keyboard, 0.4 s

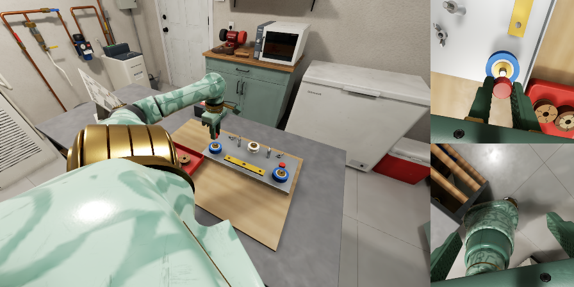R 368 412 -94, 0 100 0, 44 0 -90, 110. L 0 455 554, 2 100 0, -51 1 -86, 23. Base. Head 64 42. Camera 575, 0 67 74, 100 0 0

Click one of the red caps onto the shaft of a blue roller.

L> a1 f14 s1 x23
